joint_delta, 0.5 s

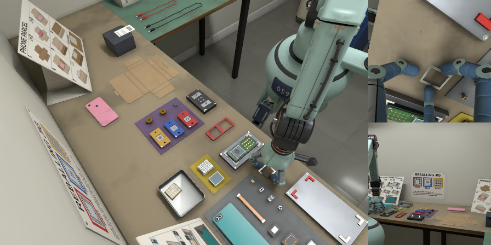R joints -14 35 116 -4 22 28, 408 107 821, 0 0 -100, 98 -18 0, 39, tips 0 -27 132, 25 13 133, -25 13 133. Torso joints 280. Base. Camera 801 137 1548, -41 -42 -81, -65 76 -6

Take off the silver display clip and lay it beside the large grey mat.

R500498501500501499492t500493502i494503497m506503497
